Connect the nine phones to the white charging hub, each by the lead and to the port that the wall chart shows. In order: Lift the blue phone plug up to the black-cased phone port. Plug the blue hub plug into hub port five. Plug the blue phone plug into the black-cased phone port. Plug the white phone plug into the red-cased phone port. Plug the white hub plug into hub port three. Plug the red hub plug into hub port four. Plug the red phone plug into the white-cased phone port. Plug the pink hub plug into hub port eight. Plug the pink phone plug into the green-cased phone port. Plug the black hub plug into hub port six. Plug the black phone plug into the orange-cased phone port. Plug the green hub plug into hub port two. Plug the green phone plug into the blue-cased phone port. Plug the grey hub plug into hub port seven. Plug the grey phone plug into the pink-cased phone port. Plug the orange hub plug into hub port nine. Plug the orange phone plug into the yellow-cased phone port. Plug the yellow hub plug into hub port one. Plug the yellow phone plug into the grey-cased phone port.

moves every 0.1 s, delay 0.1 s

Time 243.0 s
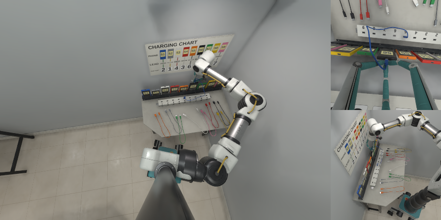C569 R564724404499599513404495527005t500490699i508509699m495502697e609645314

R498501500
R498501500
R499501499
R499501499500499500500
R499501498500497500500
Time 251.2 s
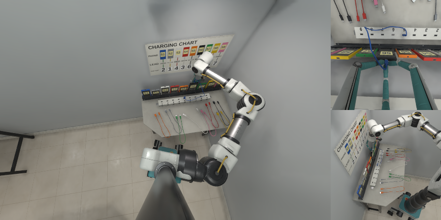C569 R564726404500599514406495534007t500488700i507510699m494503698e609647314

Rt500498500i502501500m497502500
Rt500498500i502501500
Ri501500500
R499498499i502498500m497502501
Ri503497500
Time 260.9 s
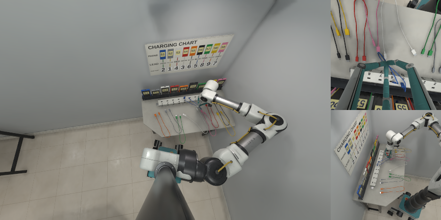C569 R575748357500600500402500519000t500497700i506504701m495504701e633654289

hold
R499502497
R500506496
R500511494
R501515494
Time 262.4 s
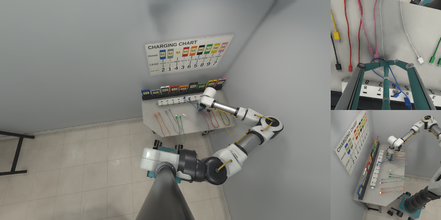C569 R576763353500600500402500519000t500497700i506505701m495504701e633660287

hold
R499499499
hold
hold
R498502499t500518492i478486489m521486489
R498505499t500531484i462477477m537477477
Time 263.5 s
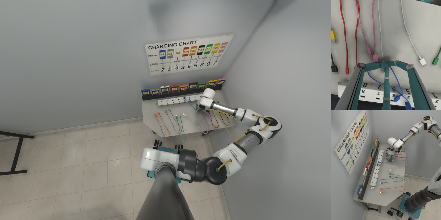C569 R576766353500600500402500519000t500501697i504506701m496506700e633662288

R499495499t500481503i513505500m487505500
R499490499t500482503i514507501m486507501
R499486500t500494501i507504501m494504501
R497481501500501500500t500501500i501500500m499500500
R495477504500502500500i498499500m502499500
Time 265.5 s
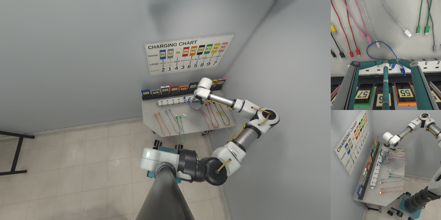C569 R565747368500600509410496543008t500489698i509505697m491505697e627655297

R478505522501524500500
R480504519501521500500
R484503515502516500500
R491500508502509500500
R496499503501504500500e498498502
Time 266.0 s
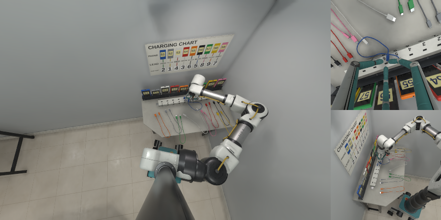C569 R557750377503600509428495569018t500484700i513508699m487508699e618658306

hold
hold
hold
R498507499
R498516499500499500500
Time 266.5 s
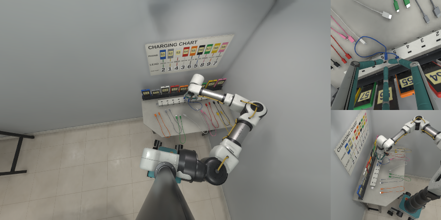C569 R556750378503599510431495572018t500484700i513508699m487508699e618657307

R498525498
R498527499
R498523498500499500500
R498516499
R499509499
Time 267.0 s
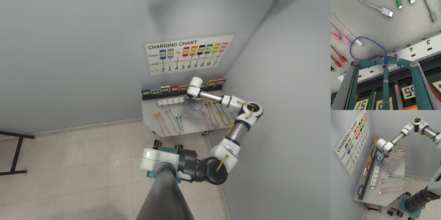C569 R556759378503599510430495571018t500484700i513508699m487508699e616662308

R499505500
hold
hold
hold
Rt500505500i496498500m499500500
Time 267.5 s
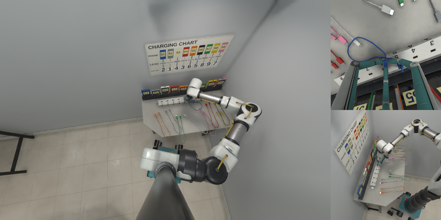C569 R556762378503599510429495571019t500484700i513508699m486508699e616664308

hold
Rt500505500i496498500
R498501499t500503499i497498499m504498499
Rt500506497i492495496m510494497
Rt500509496i489493495m513493496
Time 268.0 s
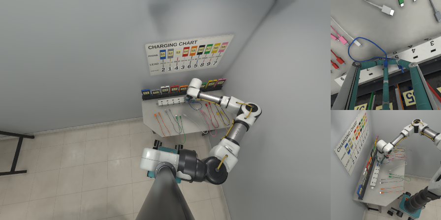C569 R556762378503599510429495571015t500488700i510507700m486508699e616664308

hold
Ri491493496m511494496
R499499498500500500500m509495497
R499495498i491492496m507496498
R499488498
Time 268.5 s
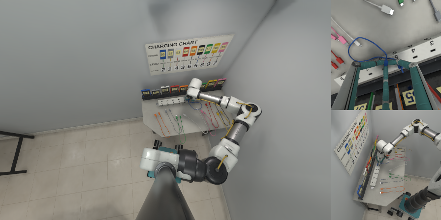C569 R556762378503599510429495571010t500488699i509507699m490506698e616664308

R499478499t500507498i493493497m505498499
R499476500t500505498i495493497m503499499e503486499
R499483500
hold
Rm502498499
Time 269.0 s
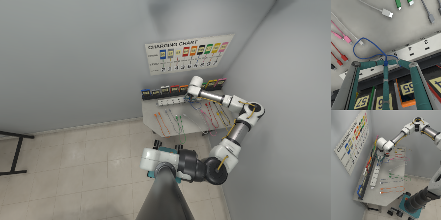C569 R556755378503599510429494571011t500488698i510506699m490506698e617660308

hold
hold
R500494499501496500500t500505499i495493498m501499500
R503488499501492500500i496493498
R506479500502486500500
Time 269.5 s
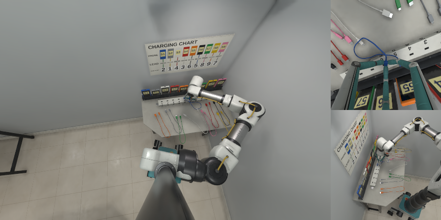C569 R556754378502599510429495570011t500488699i510506699m490506698e617659307

R509472500503481500500i496494498m499500500
R511466501504477500500
R512464504504475499500
R512465512504480499500
R511469521503486499500e501484499
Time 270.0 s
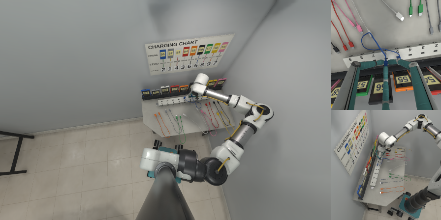C569 R561741380499599516411492544012t500488699i510506699m489506698e623653302

R509474529501493500500
R508478533
R506483528i495493498m501499500
R504487521
R501492511501500499500i495493497
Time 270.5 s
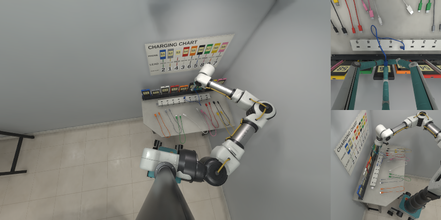C569 R565732391497599517407491536011t500488699i510506699m489506698e619649305

Rt501506498
R499498500
hold
Ri494493497
Ri495493498
R498499504t501505499i496494498
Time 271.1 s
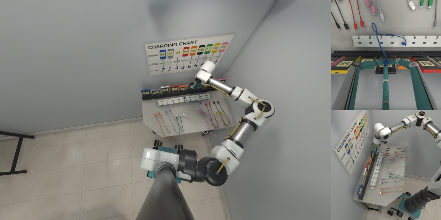C569 R565731394498598518407491535011t500488699i510506699m489506698e619648306

R497500508
R496500512
R496499513
R498496511501500501500
R498493507503500501500
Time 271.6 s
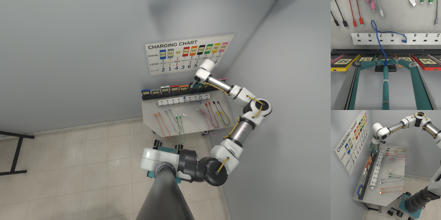C569 R565731397498598517407492536011t500488699i510506699m490506698e616649308

R500491504506500501500
R499490503508500501500i495496498m503499499
R498491503510500501500
R498493502511500502500
R498494502513500502500
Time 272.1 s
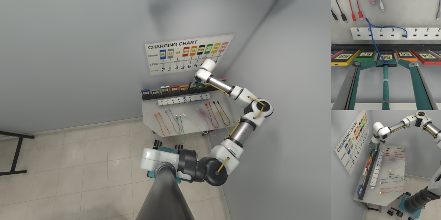C569 R564728400496597525407487535009t500488699i510506699m492504698e619649306

R499495502515500502500e518505481
R499496502516500502500
R499497501517500503500
R498499499518500503500t500506498i493496498m501499500
R498500497518499503500
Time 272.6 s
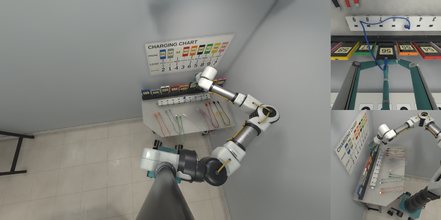C569 R564726403493589545408477531009t500488699i510506699m493504697e626651299

R498500496513499502500
hold
hold
hold
hold
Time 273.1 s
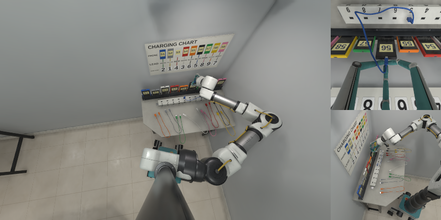C569 R564725403491580559408470526007t500489699i509508699m493504697e630657292

hold
R499498496t500507498i492493497m503498499
R500496493t500511496i487489494m509495496
R500491491t500514495i483487493m512493495
R500487493499500500500t500514495i483487492m511494495
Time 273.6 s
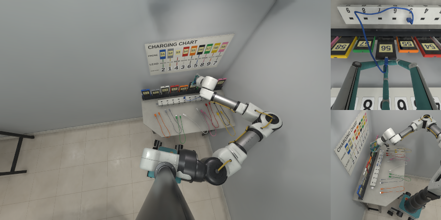C569 R564725402490580559408470526005t500490699i508508699m495503697e631657291

R500488498493501499500t500512496i487488494m507496497
R499491503486501497500t500509497i491490495m504498498
R497494510478500496500
R495495513474500495500t500510497i490489495m505498498
R495496513475500496500t500512496i488488494m508497497
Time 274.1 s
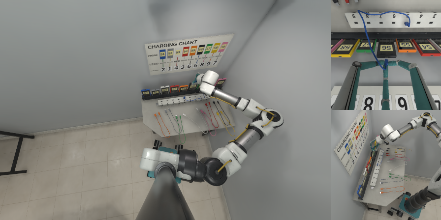C569 R564722402493587548408476530004t500490699i506509699m496502696e627651296

R495496511480500497500t500513495i486487493m509495496e465484534
R497497506t500512496i488488494m508496497
R498498502495500499500t500509497i491489495m505498498
hold
hold
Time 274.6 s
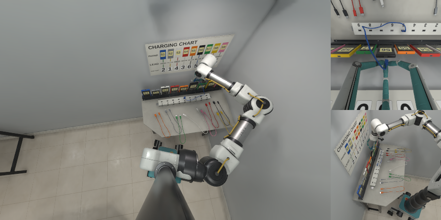C569 R564722404496597524407488534004t500490699i506509699m496502696e616645308

hold
hold
R499499499500497499500
R499499499499493499500
R500500499498489499500
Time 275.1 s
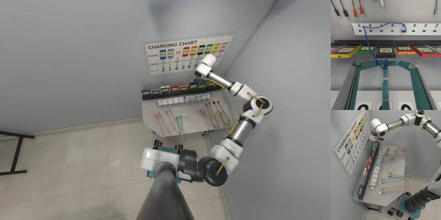C569 R564722404496597524407488534004t500490699i506509699m496502696e615645309

R500500499497487499500
R500500498497487498500
R499500498498489498500
R498501499499493499500
hold
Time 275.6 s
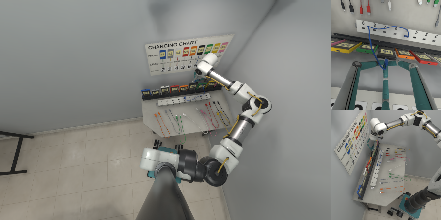C569 R564723404494598519402491517004t500490699i506509699m496502696e614645310

R499501500
R499501500
hold
hold
hold
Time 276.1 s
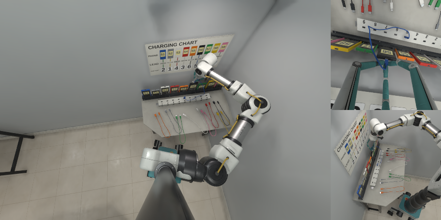C569 R564724404494598519402491515004t500490699i506509699m496502696e614646310

R499499499500498500500
R499500499500496500500
R499501500
R499501500
R498501500
R498501500
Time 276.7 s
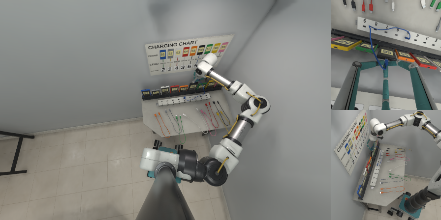C569 R564725404493598519401491512004t500490699i506509699m496502696e614647310

hold
R499501499
R499501498500497500500
R499501498500494500500t500510497i490489495
R498501498500492500500t500512496i489488494m508496497
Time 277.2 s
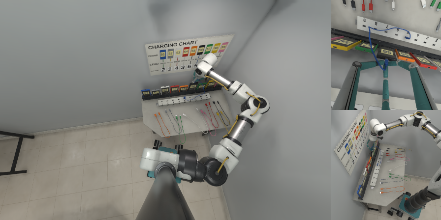C569 R564725404493598519401491510004t500490699i506509698m496502696e614647310

R498501498500492500500t500513495i487486493m509495496
R498501498500498500500t500514495i486486493m510495496e500498500
R499500498500504500500
R499500498500510500500
R499500498500513499500
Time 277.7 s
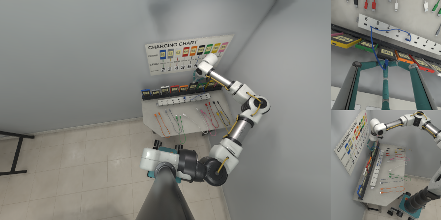C569 R564726404492598518401491505003t500490698i505509698m496501696e614647310

R499500499500513499500
R499500499500510500500
R499500499500503500500
R500500499500495500500i488485494
R499500499500489500500
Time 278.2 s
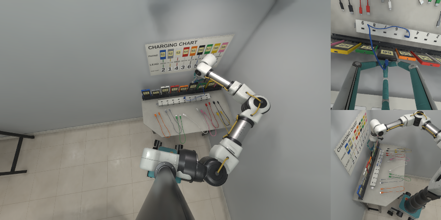C569 R565726404495598519402491520003t500490698i504510698m496501696e614646310

R499501499500487500500
R498501499500490500500
hold
R498501499500501500500
R498501499500506500500
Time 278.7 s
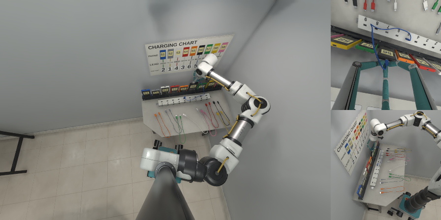C569 R564726404492598519401491506003t500490698i504509698m496501696e614647310

R498501499500508500500i489484494m511496496
R499501499500506499500
R499502499499502499500
R499502499499498499500
hold
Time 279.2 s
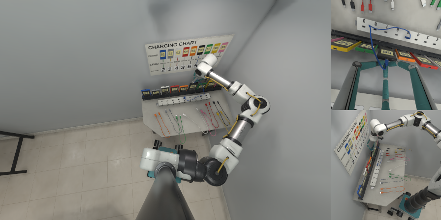C569 R564726404494598519401491513003t500490698i504509698m496501696e614647311

hold
hold
R499501499500500500500
R499500499
R499500499500496499500
R498500499500492498500
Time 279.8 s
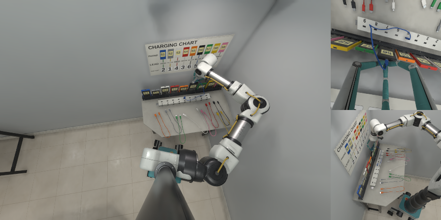C569 R564726404493598519401491511003t500490698i504509698m496501696e614647311

R498500499501489497500t500513495i490483493m510496496
R498500499501489496500
Re498498502
R499501499
R499501499500502499500
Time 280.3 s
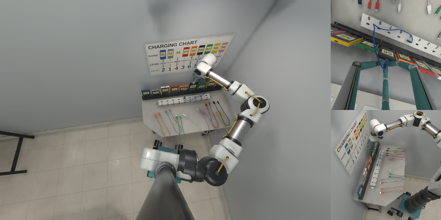C569 R564726404495598519400495499003t500490698i504509698m496501696e613647311

R499502499500504500500
R499502499500503500500
R499502499500499500500
R499502499500499500500
hold
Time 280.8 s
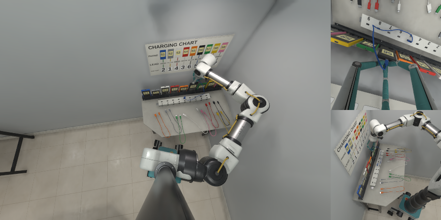C569 R564726404495598519400495501003t500490698i504509698m496501696e613646311

hold
hold
Rt500513496i491483494m510497496
hold
hold
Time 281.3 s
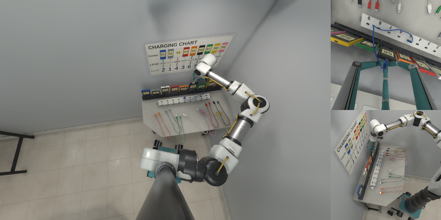C569 R564726405495598519400495500003t500490698i504509698m496501696e613646311

hold
R499501499499501499500
R499500499500503499500
R499500499500504499500
R500500499500501499500
R500501499500497499500
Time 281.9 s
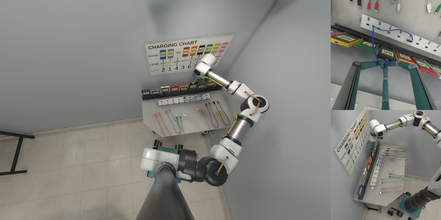C569 R564726404497598519400496503003t500490699i504509698m496501696e613646311

R500501499500499499500
R500501499500503499500
R500501499500502499500i491482494
R499502499500499499500
R499502499500499499500
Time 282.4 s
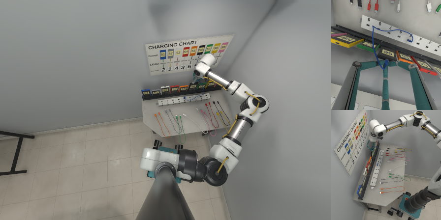C569 R564726404497598519400497504003t500490699i504509698m496501696e613646312

R499503499500501500500
R499503499500501500500
R499503499500498500500
R500503499
R500504499499500499500
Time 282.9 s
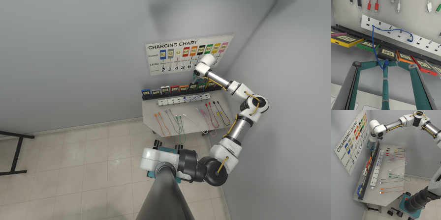C569 R564726405497598519400497503003t500490699i504509698m496501696e613647312

hold
Ri492481494
R499503499500500500500
R500503498
hold
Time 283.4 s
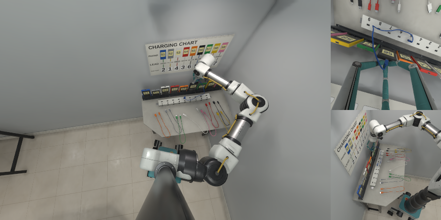C569 R564726405498598519400497503003t500490699i505509698m496501696e613647312

hold
hold
R499504499500503499500
R499504499500505499500t499514495
R499505498
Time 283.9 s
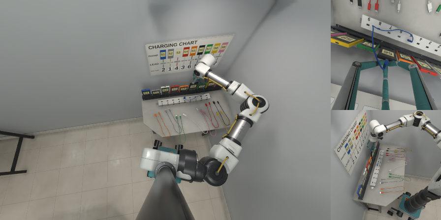C569 R564726405498598520400497504003t500490699i505509698m496501696e613647312

R499505498499500500500
R499505497499500500500e500501500
R500505497499501500500
R499505497500501500500
R499505498500498500500
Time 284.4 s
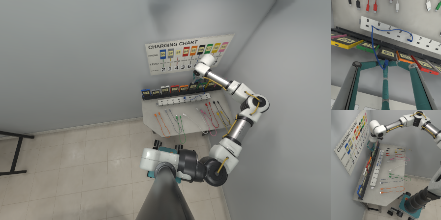C569 R564726404498598519400497507003t500490699i505509698m496501696e613645312

R499505498499499500500
R499505499499501500500
R499505500499501499500
R499505500500499499500
R499505500500499499500
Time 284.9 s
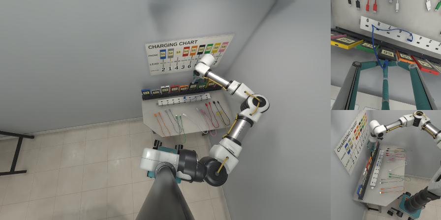C569 R564726405498598519400497506003t500490699i505509698m496501696e613646312

R499505499500501500500
hold
R499505498499500500500
hold
hold
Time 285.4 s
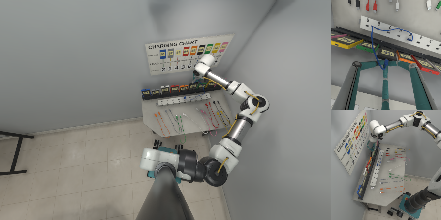C569 R564726405498598519400497507003t500490699i505509698m496501696e613646312

hold
Rt499515495i492480494
R499505498500499500500
R499506498500497500500
Rt499516494i491480493
R499506499499500499500
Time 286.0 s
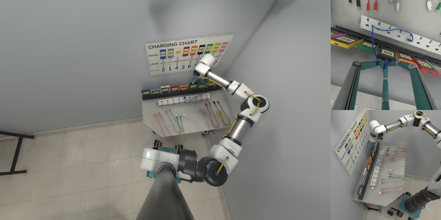C569 R564726405498598520400497505003t500490699i505508698m496501696e613646312

R499507499
R499507499499499500500i491479494
R499507498
R500507497499500500500
R499507497
